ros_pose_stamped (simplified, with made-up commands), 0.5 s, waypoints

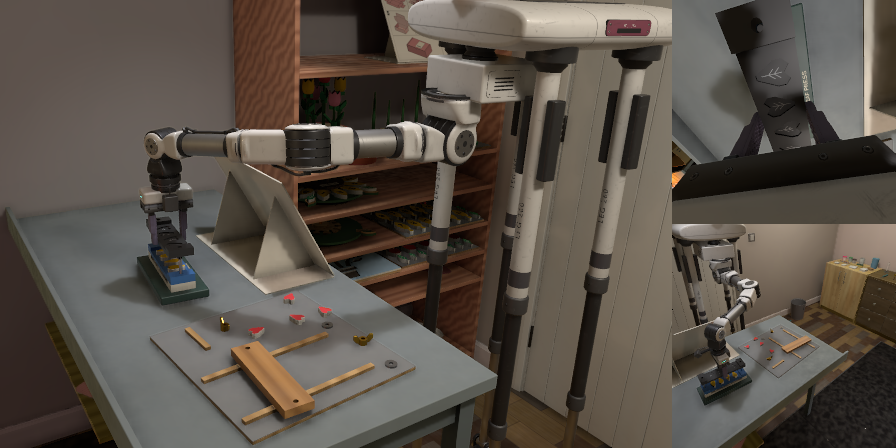R 816 -270 112, 0 -1 -100, -100 -1 0, 56. Base. Camera 1135 1133 677, -45 -82 -35, -88 47 3
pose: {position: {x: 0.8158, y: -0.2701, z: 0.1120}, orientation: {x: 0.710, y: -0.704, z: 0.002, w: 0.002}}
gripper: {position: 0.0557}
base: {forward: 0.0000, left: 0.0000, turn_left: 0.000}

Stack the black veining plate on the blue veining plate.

pose: {position: {x: 0.8158, y: -0.2703, z: 0.0922}, orientation: {x: 0.710, y: -0.704, z: 0.002, w: 0.002}}
gripper: {position: 0.0465}
base: {forward: -0.0001, left: 0.0002, turn_left: 0.000}
